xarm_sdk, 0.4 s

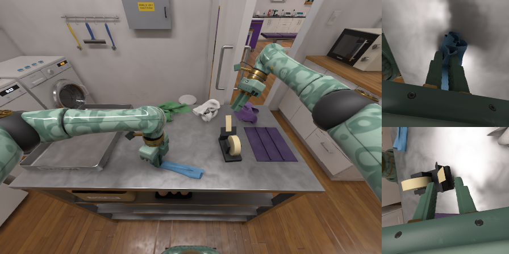R 599 -189 155, -32 47 -83, 94 8 -32, 29. L 421 130 17, -13 5 -99, 92 -36 -14, 11. Base. Head 0 45. Camera 163 0 477, 71 0 -71, 0 -100 0
right.set_servo_cartesian([598.7, -188.6, 154.5, -158.9, -27.6, 84.4])
right.set_gripper_position(221)
left.set_servo_cartesian([420.6, 130.0, 17.5, -171.9, -0.1, 68.5])
left.set_gripper_position(82)
base.move(0.0, 0.0, 0.0)
head.move(0.0, 45.0)

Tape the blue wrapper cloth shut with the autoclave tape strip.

right.set_servo_cartesian([597.7, -186.0, 152.0, -159.0, -27.5, 84.4])
left.set_servo_cartesian([420.6, 130.3, 16.2, -171.9, 0.0, 68.5])
base.move(0.1, 0.0, 0.0)
head.move(-0.1, 45.0)
